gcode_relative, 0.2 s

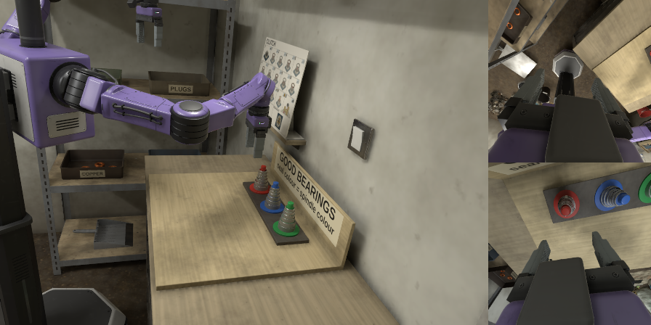R 511 -483 1043, 1 -1 -100, -59 -81 0, 84. L 491 51 1317, 0 0 -100, 0 -100 0, 94. Base. Camera -412 -1122 1481, 74 54 -40, 62 -78 11

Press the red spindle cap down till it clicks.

T1 G91 G1 X-19.0 Y14.3 Z5.8 A-0.1 B0.1 C0.0 S94.0
